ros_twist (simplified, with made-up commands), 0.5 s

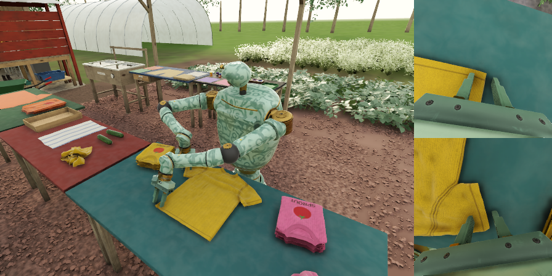R 395 -153 17, 0 0 -100, 70 -72 0, 41. L 666 -19 17, 44 8 -89, 21 -98 2, 39. Base. Camera 993 723 786, -58 -66 -48, -75 67 -2

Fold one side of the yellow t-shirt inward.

right_twist: {linear: {x: -0.005, y: 0.004, z: -0.010}, angular: {x: 0.01, y: 0.01, z: 0.00}}
right_gripper: {position: 0.031}
left_twist: {linear: {x: 0.000, y: 0.005, z: -0.001}, angular: {x: 0.00, y: 0.01, z: 0.00}}
left_gripper: {position: 0.029}
cmd_vel: {linear: {x: 0.000, y: 0.000}, angular: {z: 0.000}}
